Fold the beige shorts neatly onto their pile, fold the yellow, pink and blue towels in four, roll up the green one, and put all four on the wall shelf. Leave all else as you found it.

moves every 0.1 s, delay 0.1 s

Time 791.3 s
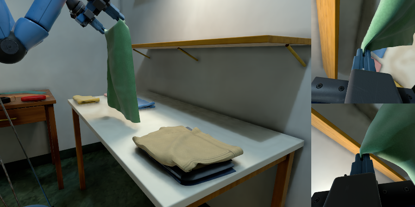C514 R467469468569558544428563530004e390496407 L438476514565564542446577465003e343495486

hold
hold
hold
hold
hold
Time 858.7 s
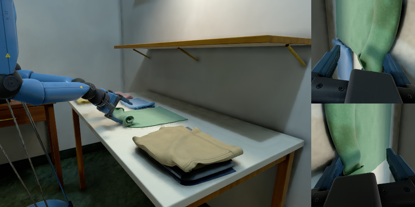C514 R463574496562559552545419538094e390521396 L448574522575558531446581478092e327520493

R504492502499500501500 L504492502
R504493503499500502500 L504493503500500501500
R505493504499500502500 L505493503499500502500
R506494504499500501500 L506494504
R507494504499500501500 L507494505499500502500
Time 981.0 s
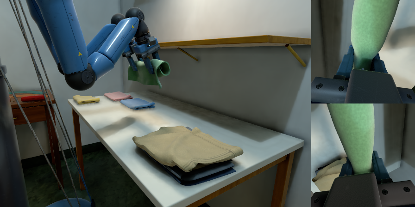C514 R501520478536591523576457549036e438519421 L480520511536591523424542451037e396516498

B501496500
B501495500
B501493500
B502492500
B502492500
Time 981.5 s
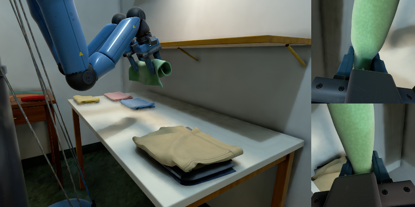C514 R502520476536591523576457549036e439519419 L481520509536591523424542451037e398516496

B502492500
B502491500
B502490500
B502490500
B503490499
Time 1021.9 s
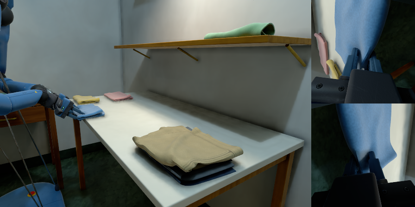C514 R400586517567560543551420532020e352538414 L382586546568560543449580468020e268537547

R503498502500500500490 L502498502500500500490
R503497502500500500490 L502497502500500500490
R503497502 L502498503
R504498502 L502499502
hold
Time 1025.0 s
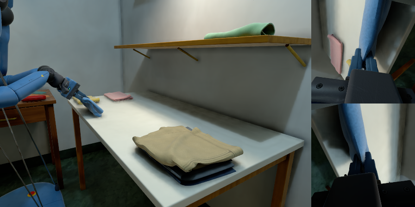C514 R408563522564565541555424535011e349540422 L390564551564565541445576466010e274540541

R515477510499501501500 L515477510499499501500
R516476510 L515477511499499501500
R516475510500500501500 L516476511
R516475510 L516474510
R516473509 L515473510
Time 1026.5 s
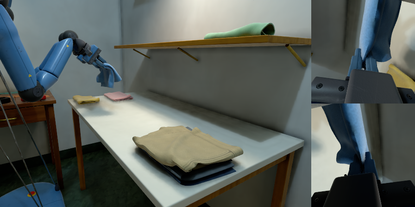C514 R434519539565563541553423534011e367540465 L416519568565564541446577466010e321540538

R512476507501500498500 L512476508501499498500
R511477507501500498500 L511477508502499498500
R511478506501500498500 L510478507
R510479506502501498500 L509479507501500498500
R510480505502501498500 L509481506501500498500
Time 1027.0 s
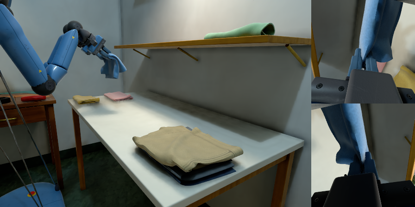C514 R440506543567561543551421532011e375535476 L422507572567561542448579467010e335535541

R509481505501500498500 L509482506502500498500
R508483505501500498500 L508482506502500498500
R508484504501500498500 L507483505501499498500
R507484503501500498500 L506485504501499498500
R506485503501501498500 L506486504
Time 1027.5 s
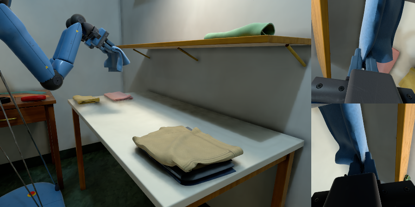C514 R445497546569558544549419531011e381531484 L427497575568559544451581469010e344531543

R505487503501501498500 L505487504501500498500
R505489503 L504488504
R503493502 L502493503
L501498501
R500500499
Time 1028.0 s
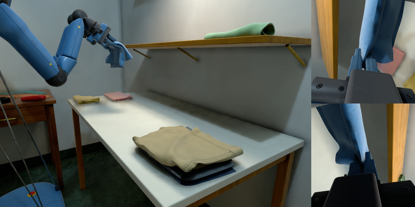C514 R447491547570557544548418530011e384527488 L429492576569557544452582469010e349527544

hold
hold
hold
hold
hold
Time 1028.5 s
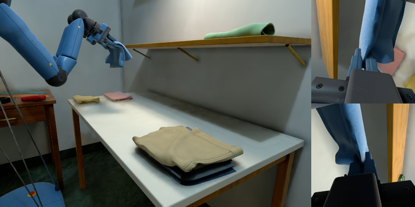C514 R447491547570557544548418530011e384527488 L430492576569557544452582469010e349527544

hold
hold
hold
hold
hold
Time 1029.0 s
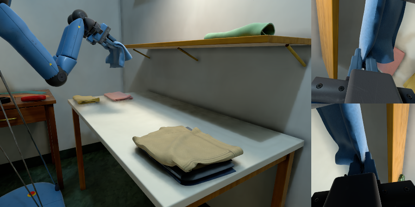C514 R447491547570557544548418530011e384527488 L430492576569557544452582469010e349527544

hold
R500498499 L499498500
R500494499e499496498 L499494500e499495499
R500488499e498490498 L499488500e498489499
R500483499e498484497 L499483500e498483499
R500478499e499480499 L499478499e499480499
R500474499e501477501 L499474500e502477499
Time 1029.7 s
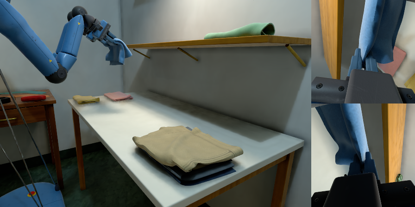C514 R447486547570557544548418530011e384522488 L430487576569557544452582470010e349522544

R500473499e501477502 L500474500e503477500
R500476499e500479500 L500477500e501479499
R500479499e499481498 L499479500e499480499
R500480499e499481498 L499479500e498481499
R500479499e499481498 L499479500e499480499
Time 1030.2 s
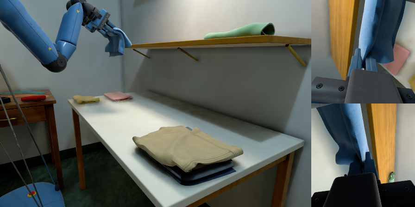C514 R447473547570557544548418530011e385510489 L430473576569557544452582470010e350510544

R500479499e499481498 L499479500e499480499
R500479499e499481498 L500479500e498480499
R500480499e498481498 L500480500e498480499
R500479499e499481498 L499479500e499480499
R500480499e499481498 L499480500e498481499
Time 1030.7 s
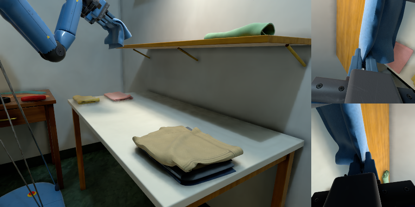C514 R447461547570557544548418530011e385498489 L430462576569557544452582470010e350498544

R500479499e499481498 L499479500e498480499
R500480499e498481498 L500480500e498481499
R500480499e499481498 L500480500e498481499
R500483499e497483496 L499483500e496482499
R500487499e496486494 L499487500e494486498
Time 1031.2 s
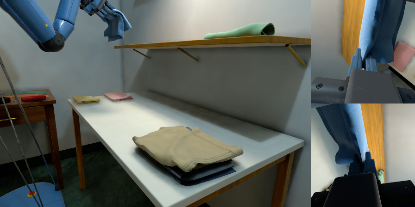C514 R447450547570557544548418530011e385486489 L430450576569557544452582470010e350487544

R500493499e497493496 L499493500e495492498
hold
hold
hold
hold
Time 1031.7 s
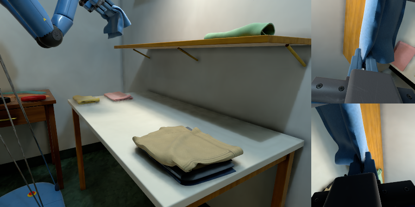C514 R447446547570557544548418530011e384482488 L429447576569557544452582470010e349483544

hold
hold
B502498500
B505494500
B510489500
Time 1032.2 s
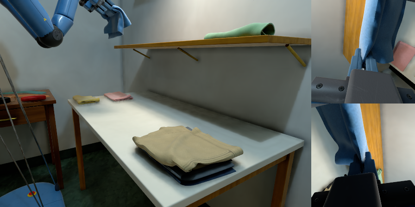C514 R447446547570557544548418530011e384482488 L430447576570557544452582470010e349482544

L503501499 B514485500
B518481500
B521477500
B524473501
B527470501
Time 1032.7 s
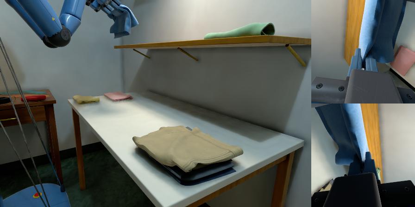C514 R459446544570557544548418530011e396482485 L441447573570557544452582469010e361482541

B529467500
B531466500
B532464501
B534463501
B534462500
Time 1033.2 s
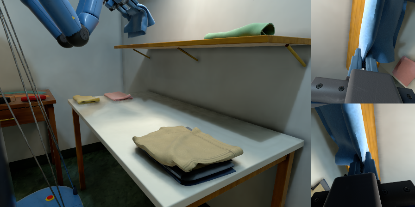C514 R482446537570557544548418530011e419482478 L464447566569557544452582469010e384482534

B534463500
B534463501
B532465501
B530466500
B529468500
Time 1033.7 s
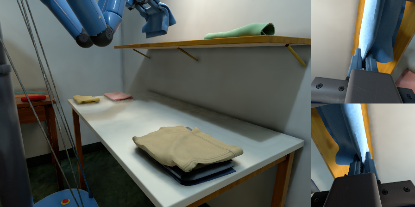C514 R509446530569557544548418530011e446482471 L491447559569557544452582469010e411482527

B527471500
B523475500
B519478500
B516482501
B513487501
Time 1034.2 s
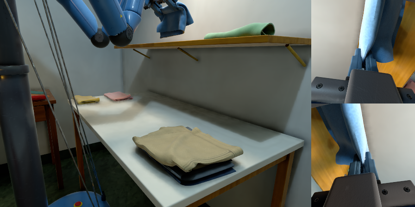C514 R529447525569557544548418530011e466482465 L511447554569557544452582469010e430482522

B509491500
B504495500
hold
hold
hold
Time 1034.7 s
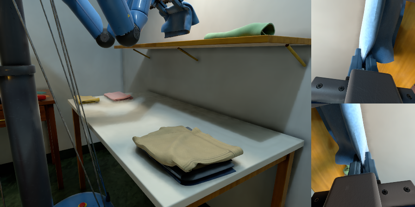C514 R535447524569557544548418530011e471482464 L517447553569557544452582469010e436482520

hold
hold
hold
hold
hold
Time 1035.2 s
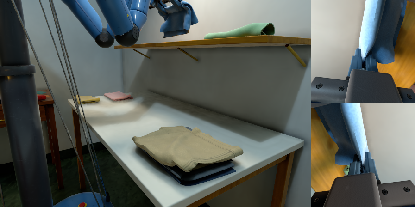C514 R534446524569557544548418530011e471482464 L516447553569557544452582469010e436482520

hold
R499499500500500500500 L499499500500500500500
hold
hold
hold
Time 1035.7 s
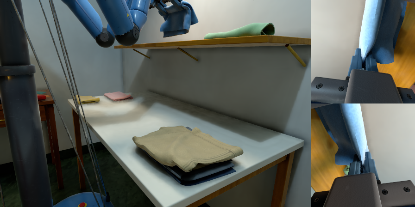C514 R534446524569557544548418531011e472482464 L516446553569557544452582469010e436482520

hold
R499500499
hold
hold
hold
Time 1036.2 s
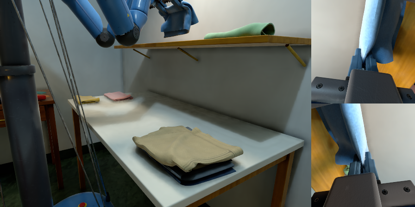C514 R534446524569557544548418531011e472482464 L516447553569557544452582469010e436482520

hold
hold
hold
hold
R505500503500500500500 L504500503500500500500
R510501506 L509501506
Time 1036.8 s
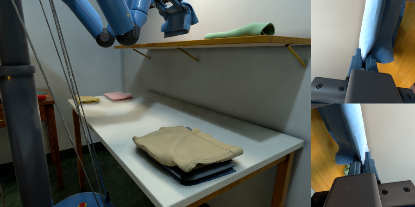C514 R534446524569557544548418531011e472482464 L516447553569557544452582469010e436482520

R513501508499500501500 L512501507499500501500
R513501508 L513501508
R513501508499501501500 L513501508499500501500
R513501508 L513501507
R512501507499500501500 L512500507500500501500
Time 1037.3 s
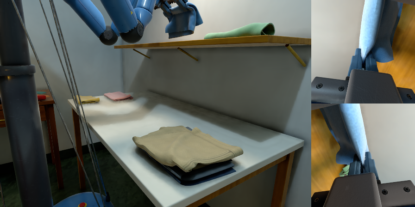C514 R541447528568560543550420532011e475479467 L523447557568560543449580468010e440479523

R512501507 L512501507500500501500
R513501508500500501500 L513501508499500501500
R513502508499500502500 L513501508499500501500
R513502509 L513501508499500501500
R513502509499500501500 L513501509499500501500
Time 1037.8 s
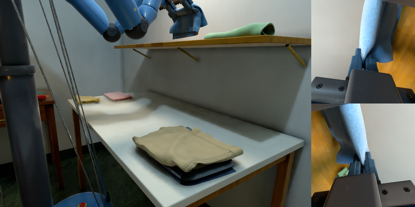C514 R549448533566562542553422534011e480475469 L531448561566562542447578467010e444475525

R513502508 L513502509499500501500
R513502508499500502500 L513502508499500501500
R514503509 L514502508499500502500
R515503510499500502500 L515503510499500502500
R517506510499500502500 L516505511499500502500
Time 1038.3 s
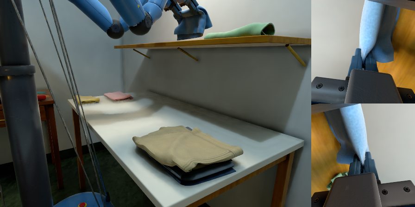C514 R556450538564565541555424535011e484471471 L539449566564565541445576466010e448471528

R518507511498500502500 L517507511498500502500
R516509511498500503500 L516509511498500503500
R513509509 L514509509498500502500
R508510505499500502500 L508510505499500502500
R502510501499500502500 L502510501499500502500
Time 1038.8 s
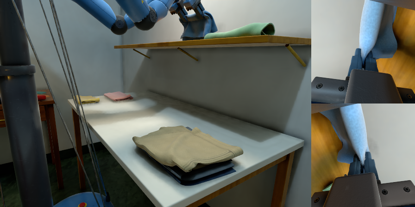C514 R565454543562568539558427537011e488466474 L547454572562569539442573463010e452466531

R497512497499500502500 L497512498
R494514495 L493514496499500501500
R492512495499500501500 L492513495
R491511495 L491511495499499501500
R491509494499501501500 L490509494
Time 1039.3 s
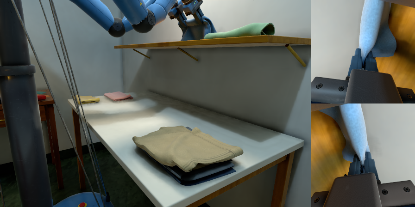C514 R563461542560570539559429538011e487469472 L546461570560570538441571463010e449469531

R490509493 L490508493500500501500
R488507492 L489507493
R487508491 L487507492
R487507492 L487507492
R487508492 L487508492
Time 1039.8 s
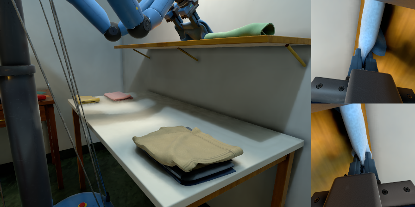C514 R557466538560570538560429538011e482474468 L539466566560571538440571462010e445474528

R488508492 L487509492
R488509492 L488509492
R487509491 L487509491
R488508492 L487508492
R492505495 L492505495
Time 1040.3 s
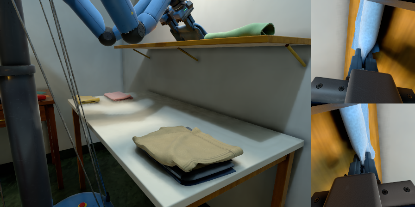C514 R550470534560570538560429538011e477480464 L532471562560570538440571462010e438480525

R497502498
hold
hold
hold
hold
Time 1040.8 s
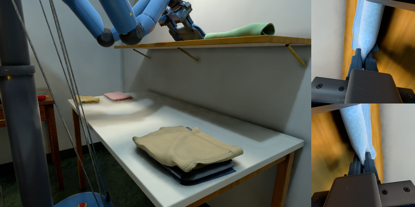C514 R549471533560571538560429538011e476481463 L531472561560571538440571462010e436481524

R499499499
hold
hold
hold
hold
R500497499501500498500 L500497500501500498500
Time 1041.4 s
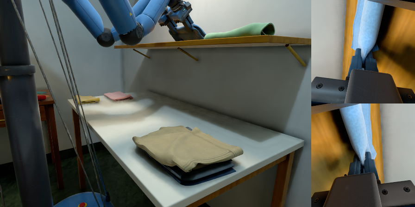C514 R549471533560570538560429538011e476481463 L531471561560571538440571462010e436481524

R499494499503500496500 L499494500503500496500
R498493499504500494500 L498493499504500494500
R498492498505500493500 L498492498505500492500
R498492498506500492500 L497491498505500491500
R497492498506500490500 L496492498506500491500
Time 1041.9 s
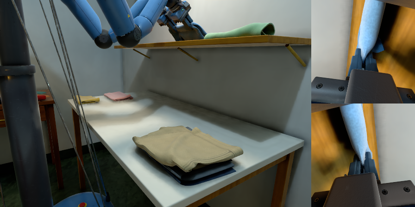C514 R548469532565563542553422534011e473484460 L531469561566563541447578466010e433484523

R496493497506500489500 L496493497507500490500
R496494496507500489500 L496494497507500489500
R494495496507500490500 L494495497506500489500
R493497496506500490500 L493497496506500490500
R493498495506500491500 L492498495506499491500
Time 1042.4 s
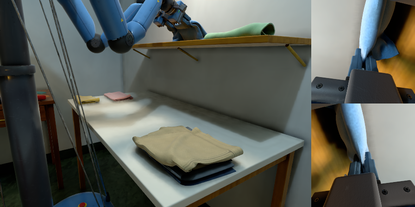C514 R546466531575545548538411524011e466490453 L528466560576545547462589476010e423490520

R492499494506500491500 L492499494506500491500
R492499494505500492500 L492499495506500492500
R492500494505500493500 L491500495505500493500
R492501495504500493500 L492501495504500493500
R493502496503500494500 L493501496503500494500
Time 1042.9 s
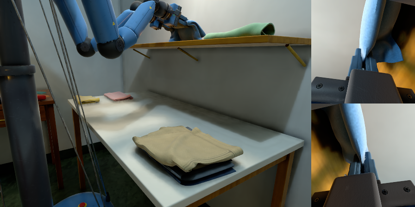C514 R542465528581529552525404515011e458494444 L524465557581529551475596485010e412494516

R496500497 L495500498
L498500499
hold
hold
R500500500501501499500 L500499500501500499500
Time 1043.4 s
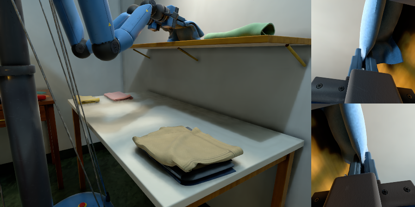C514 R540466527582524552520403513011e455495440 L522466555582524551480597487010e408496515

hold
L499499500
hold
hold
L500500500501499499500
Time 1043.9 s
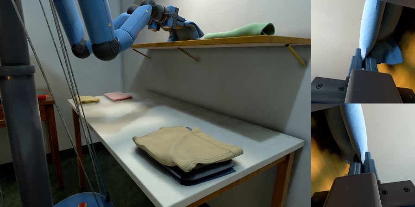C514 R540466527582523552520403512011e455495440 L522466555582523552480597487010e407496515

R500497500501500499500 L500497500
R500493500501500498500 L500492500501500498500
R501489500501500497500 L501488500501500498500
R501487501502500497500 L501487501502500498500
R502486501 L502486501502500497500
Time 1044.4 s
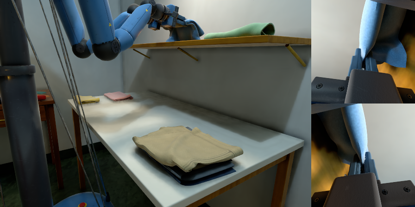C514 R540464527582522552518402512011e456495441 L522464556583522552482598488010e408495515

R503486502502500498500 L504486502502500497500
R505486503502500497500 L505487503502500497500
R506489504502501497500 L505489504502500497500
R508490505502501497500 L508490505502499497500
R511491507 L511490507
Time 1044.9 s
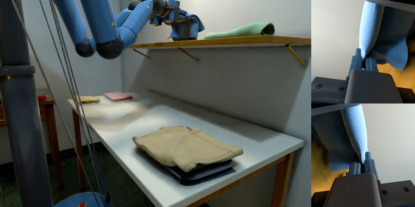C514 R542457528583517553515401509011e458494444 L524457557583517553486599491010e412494516

R515492509501500498500 L514491509501500498500
R518493511 L518493512
R519494512501500498500 L519495512501500498500
R519496512501500498500 L518496512501500498500
R517497510 L516497511
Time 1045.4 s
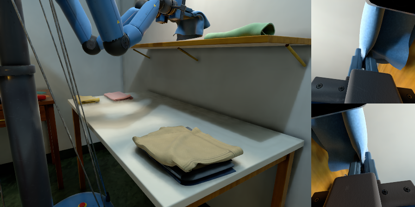C514 R551453534584514552512401507011e464491450 L533452562583514554489599493010e420491519

R514499509 L514499510501500499500
R513500508 L513500508
R512501507 L512501508
R511502507 L511501507
R510503507 L510503507
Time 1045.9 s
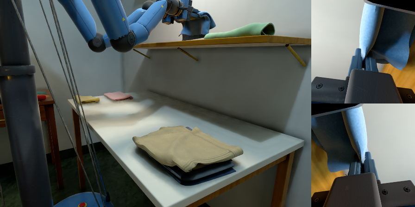C514 R559453539584513553511401507011e469488455 L542452568583512554490599493010e427488521

R509503506 L509503506
R508503505 L507503505
R505502503 L505503503
R502500501
hold
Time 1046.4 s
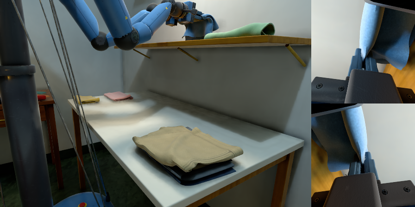C514 R564455543584513553511401507011e471486457 L547455571583513554489599493010e429486523

L499498500
hold
hold
hold
L499499500
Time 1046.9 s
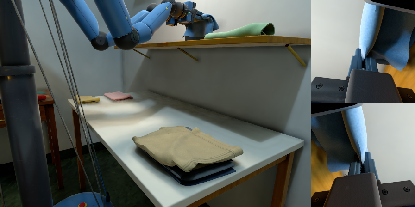C514 R564455543584513553511401507011e471486457 L547454571584512554489599493010e430486523

hold
hold
hold
hold
R500501506501500499500 L500500506
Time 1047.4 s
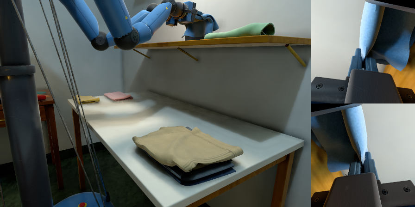C514 R564455543584513553511401507011e471486457 L546454571584512554489599493010e430486523

R500502511501500498500 L500501511501500499500
R499502512 L499502512
R498503510501499498500 L498504509501501498500
R498504505 L498505505
R498504501 L499505501
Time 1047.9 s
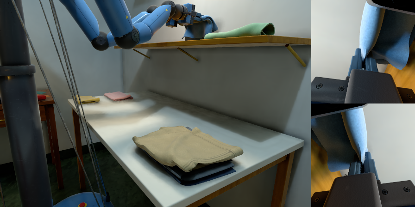C514 R564456547584511553509401506011e472485459 L546456575584511553490599494010e429486524

R498505497 L498505497
R497507495 L496506495
R496507494 L495507494
R495506494 L495506494
R494505494 L495505494
